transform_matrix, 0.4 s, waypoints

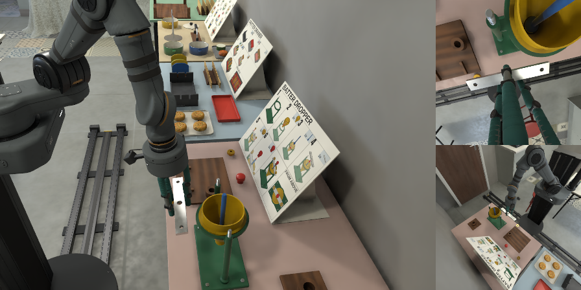R 458 -136 881, 12 0 -99, 47 -88 6, 43. Base. Camera 426 -753 1541, 17 78 -60, 98 -18 5
matrix: 0.875 0.468 0.122 0.458 0.472 -0.882 -0.003 -0.136 0.106 0.060 -0.993 0.881; gripper: 0.043
base: 0.000 0.000 0.000

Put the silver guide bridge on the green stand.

matrix: 0.873 0.466 0.142 0.471 0.470 -0.883 0.006 -0.148 0.128 0.062 -0.990 0.983; gripper: 0.035
